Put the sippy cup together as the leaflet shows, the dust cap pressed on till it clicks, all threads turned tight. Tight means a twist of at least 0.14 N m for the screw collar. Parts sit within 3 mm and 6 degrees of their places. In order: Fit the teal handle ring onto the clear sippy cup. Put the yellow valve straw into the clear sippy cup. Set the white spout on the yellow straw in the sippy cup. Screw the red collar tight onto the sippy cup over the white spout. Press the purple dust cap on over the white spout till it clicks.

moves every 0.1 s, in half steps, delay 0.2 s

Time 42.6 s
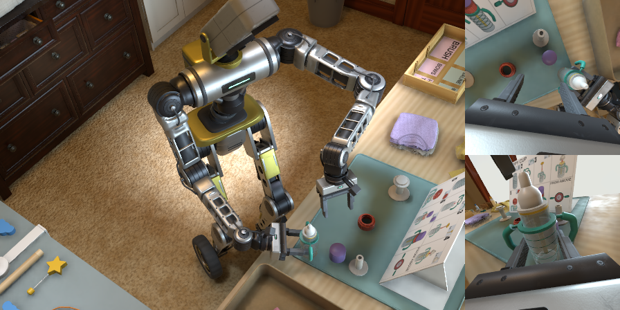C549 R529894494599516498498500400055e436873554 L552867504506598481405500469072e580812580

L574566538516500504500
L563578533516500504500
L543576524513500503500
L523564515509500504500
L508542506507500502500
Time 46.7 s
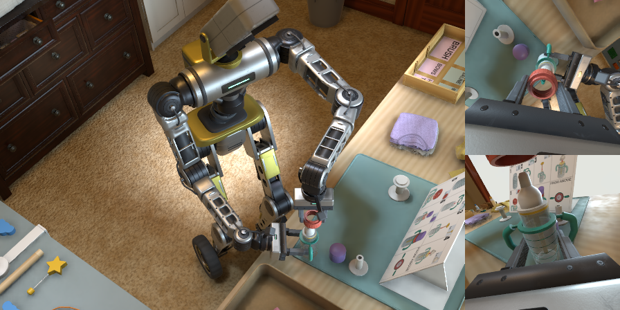C549 R529894494599516498498500400055e436873554 L528865494500600501400500507054e560809560

L498540499
hold
L500504500
hold
hold
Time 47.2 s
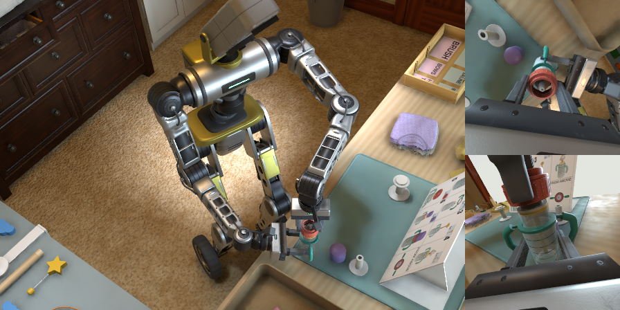C549 R529894494599516498498500400055e436873554 L527874494500600500400500508054e557814559

L502506499500484500500
L502512499500464500500
L502512499500436500500
L500506500500412500500
L500504500500400500500
L502504499500398500500
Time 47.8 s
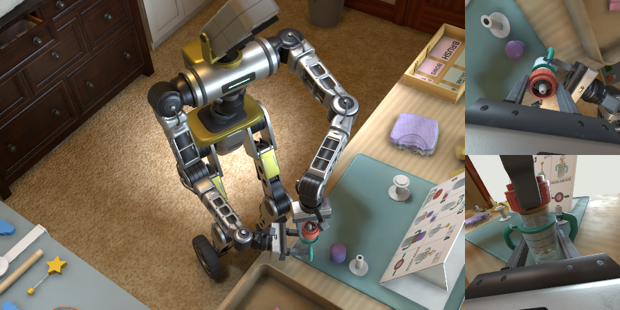C549 R529894494599516498498500400055e436873554 L527876494500600500402500481054e557816559

L502504499500398500500
L500504500500398500500
L500506500500398500500
L501506502500398500500
L501504502500396500500
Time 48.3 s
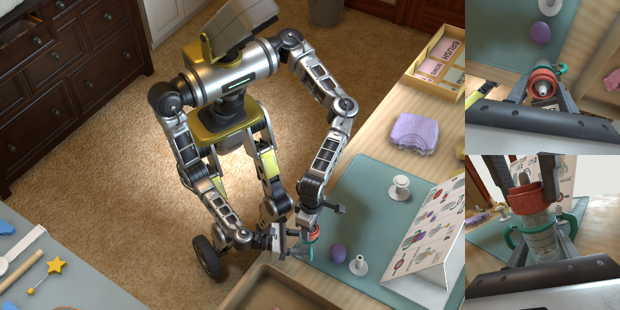C549 R529894494599516498498500400055e436873554 L527877494500600500459500409054e557818560

L502504499500396500500
L502506499502398499500
L500508500502408499500
L501512502502456499500
L500512500500506500500
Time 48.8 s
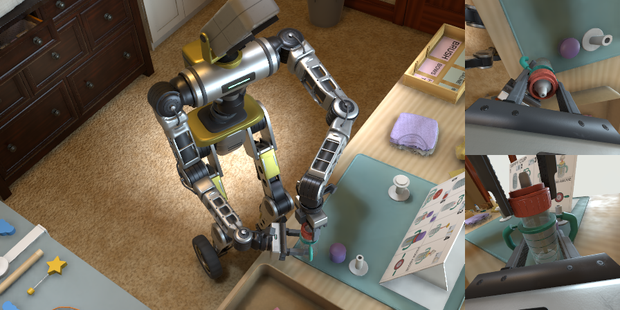C549 R529894494599516498498500400055e436873554 L527878494500600499551500414054e556820560

L500510500500518500500
hold
hold
L500504500500546500500
L500506500500590500500
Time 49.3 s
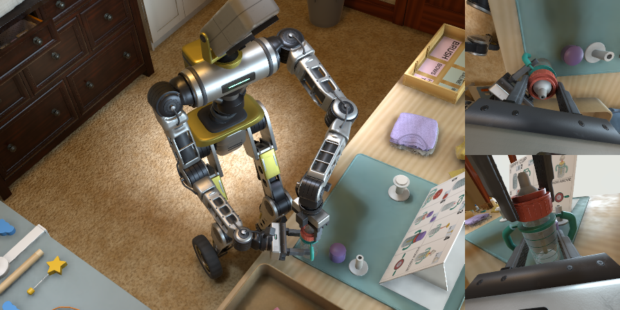C549 R530894494599516498498500400055e436873554 L527879494500600499562499422054e556821560

L500506500502606501500
L500506500502608499500
L500506500500608500500
L500506500500608500500
L500506500502608499500
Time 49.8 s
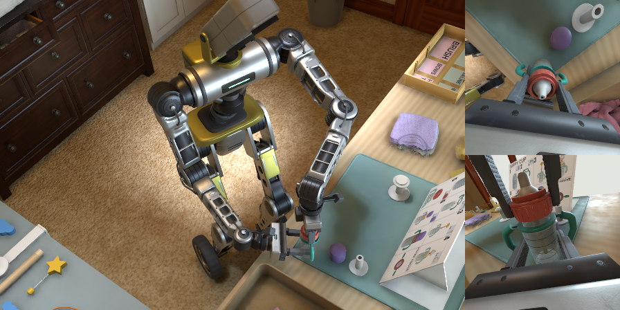C549 R529894494599516498498500400055e436873554 L527879494500600500495500400054e556819560

L500506500502608499500
L500504500502608499500
L500504500502608499500
L500504500502608499500
L500504500502608499500
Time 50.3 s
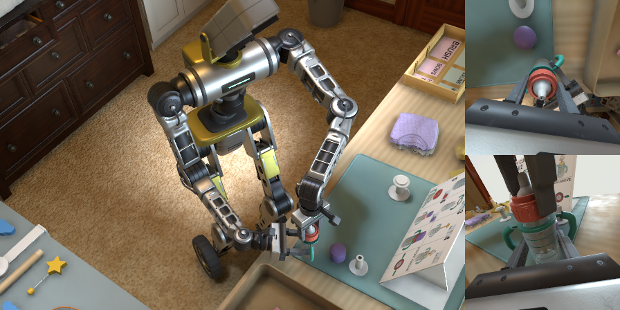C549 R529894494599516498498501400055e436873554 L527879494500600500414500449054e556817559

L500504500500608500500
L500504500500608500500
L500504500499608498500
L500504500499608498500
L500504500500608500500
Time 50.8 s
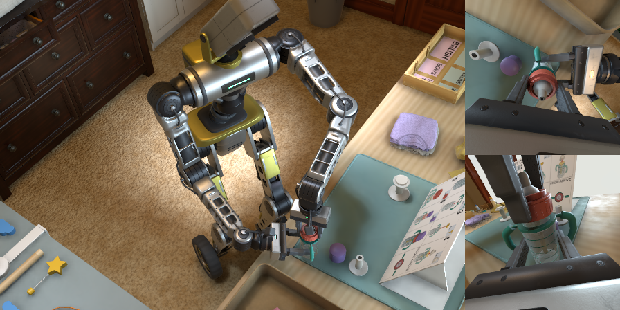C549 R529894494599516498498500400055e436873554 L527880494500600500410499544054e556816559

L500504500500608500500
L501504502500608500500
L501504502500608500500
L501506502500608500500
L501506502500608500500
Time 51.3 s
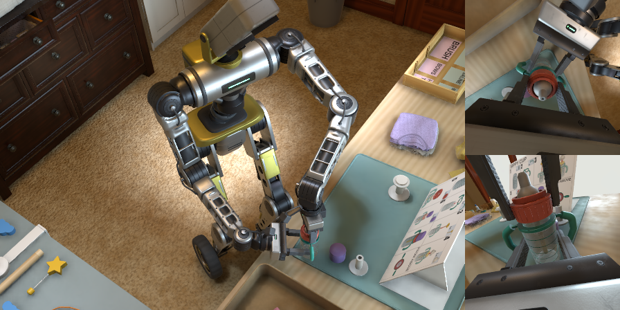C549 R529894494599516498498500400055e436873554 L527880494500600500488500599054e556814559

L501506502500608500500
L501506502500608500500
L501506502500608500500
L501506502500608500500
L501506502502608499500
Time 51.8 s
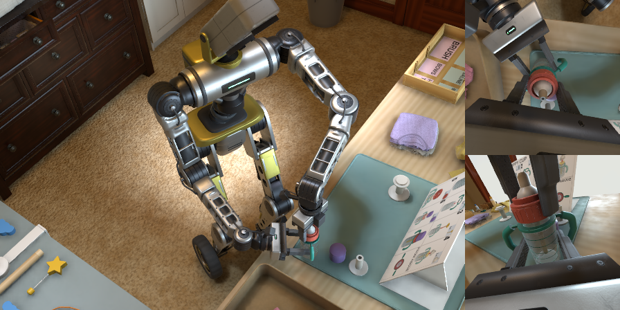C549 R529894494599516498498500400055e436873554 L527880494500600499577500564054e557813559

L501506502502602499500
L501506502500564500500
L501504502500524500500
hold
hold
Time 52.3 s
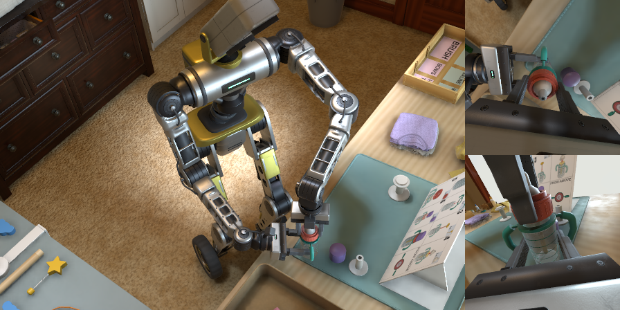C549 R529894494599516498498500400055e436873554 L527880494500600499599500484054e557813559

L501504502502502499514
hold
hold
hold
L499500498500492500500
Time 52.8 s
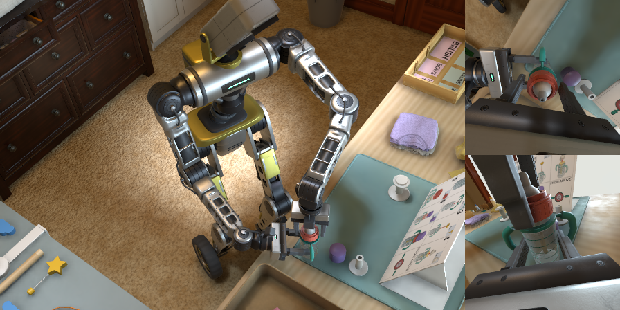C549 R529894494599516498498500400055e436873554 L527880494500600500598500482068e557813559

L499500498500454500500
L500500500500414500500
L500500500500396500500
L500500500500392500500
L500500500500392500500
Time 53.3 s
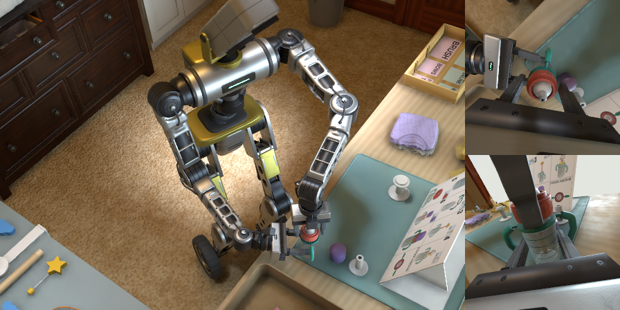C549 R529894494599516498498500400055e436873554 L527880494500600500599500515068e557813559

L500500500500392500500
L499500498500392500500
L499500498500392500500
L500500500500392500500
L500500500500392500500
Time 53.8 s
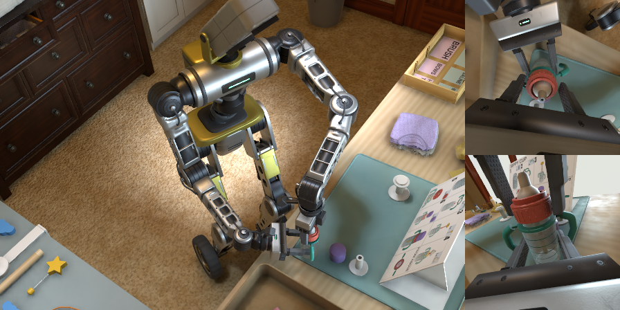C549 R529894494599516498498500400055e436873554 L527880494500600500539500592068e556814559

L500500500500392500500
L500500500500392500500
L500500500500392500500
L500500500499392498500
L500500500499392498500
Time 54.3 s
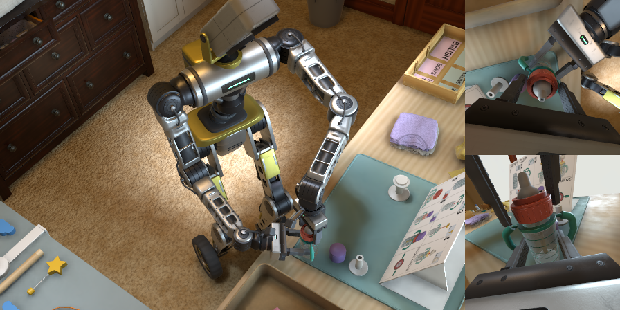C549 R529894494599516498498500400055e436873554 L527880494500600501443500582068e556815559

L500500500500392500500
L500500500500390500500
L500500500500390500500
L500502500500392500500
L500502500500400500500
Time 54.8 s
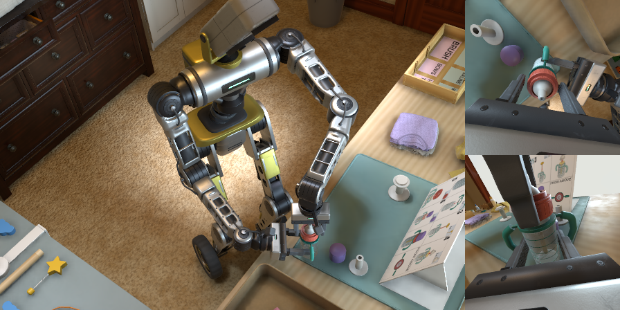C549 R529894494599516498498500400055e436873554 L527880494500600501400500494068e556816559

L500500500500436500500
hold
hold
hold
L499500498500500500483
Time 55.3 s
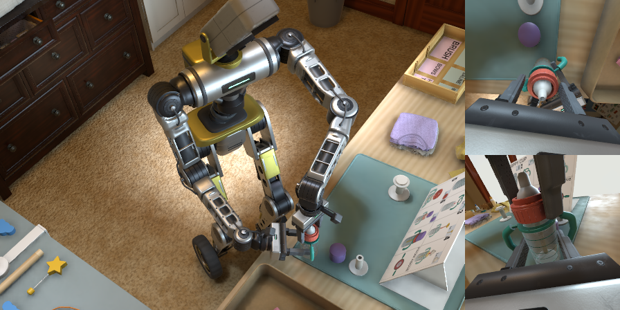C549 R529894494599516498498500400055e436873554 L527880494500600500427500431068e556817559

hold
L500500500
hold
L500500500500526500500
L500500500500568500495
L500500500500598500500
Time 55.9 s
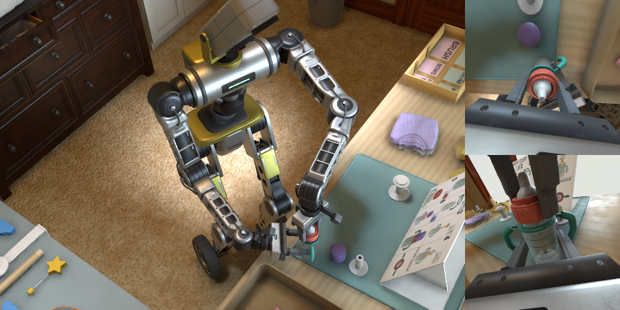C549 R530894494599516498498500400055e436873554 L527880494500600500427500431055e556817559

L500500500500608500500
L500500500500610500500
L500500500500610500500
L500500500500610500500
L500500500500610500500
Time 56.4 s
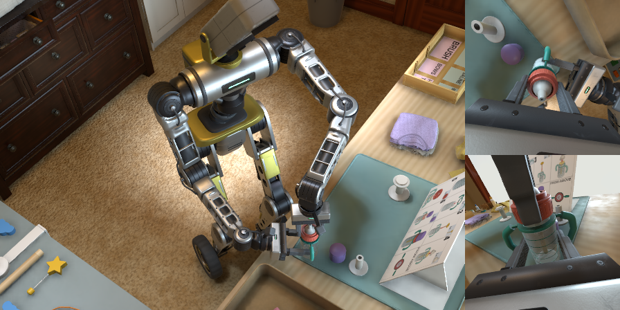C549 R529894494599516498498500400055e436873554 L527880494500600500400500509054e556815559

L500500500502608499500
L500500500502608499500
L498500501500610500500
L498500501501610502500
L498500501502610501500
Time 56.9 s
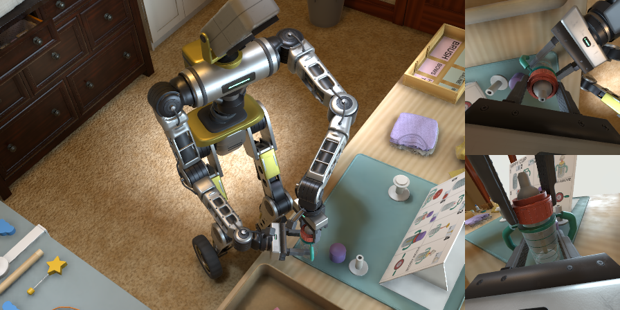C549 R529894494599516498498500400055e436873554 L527881494501600500456500590054e556814559

L498500501502610499500
L499500502502610499500
L499500502502610499500
L501500502502610499500
L501500502502610499500
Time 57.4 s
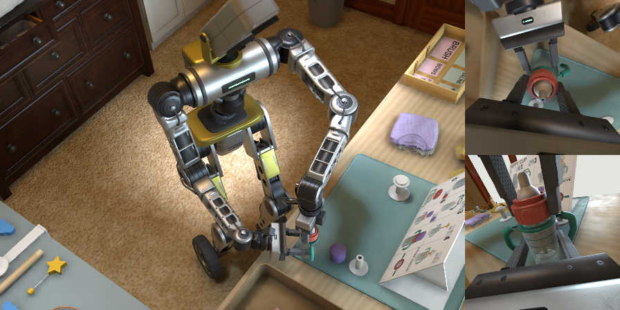C549 R529894494599516498498500400055e436873554 L527881494501600499555500584054e557813559

L501500502502608499500
L501500502502608499500
L501500502502584499500
L501500502502542499500
hold
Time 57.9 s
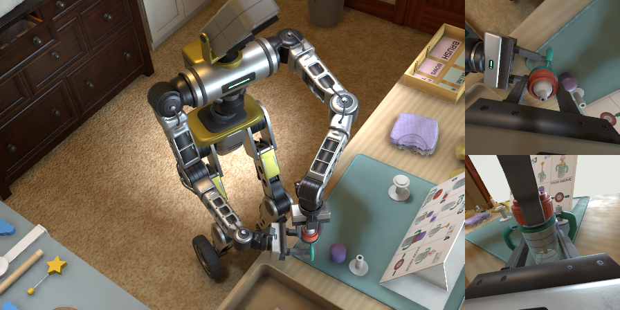C549 R529894494599516498498500400055e436873554 L527881494500600499600500497054e557813559

hold
L501500502500500500513
hold
hold
hold
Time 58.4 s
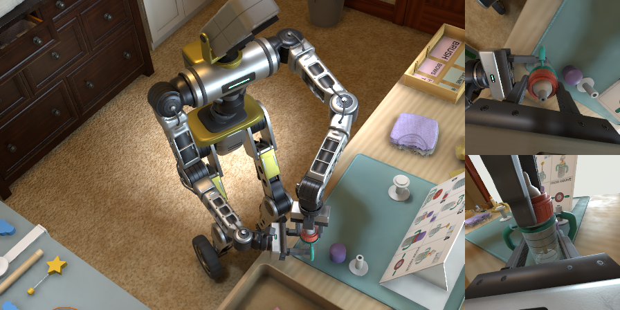C549 R529894494599516498498500400055e436873554 L527881494499600499597500478066e557812559

L502500499502490499500
L500500500502454499500
L499500498500414500500
L499502498499396498500
L500502500500392500500
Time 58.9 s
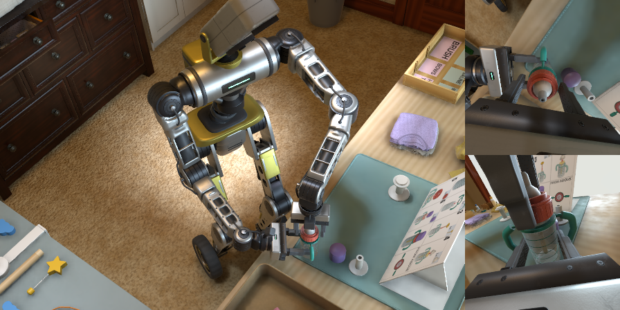C549 R529894494599516499498500400055e436873554 L527881494500600500600500492067e557812559

L500500500500392500500
L502500499500392500500
L500500500500392500500
L500500500500392500500
L500500500500392500500
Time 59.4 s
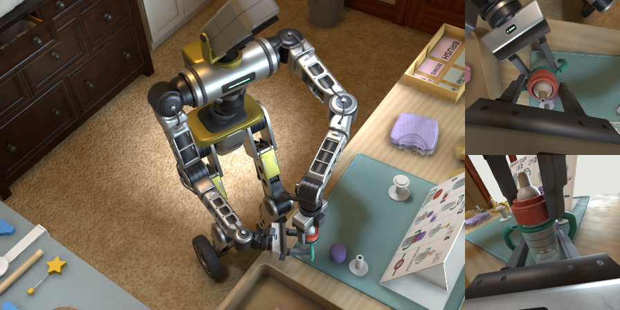C549 R529894494599516498498500400055e436873554 L527881494500600500560500580067e556813558

L500500500500390500500
L500500500500390500500e501512504
L500500500500392500500
L500502500500392500500
L500500500500392500500
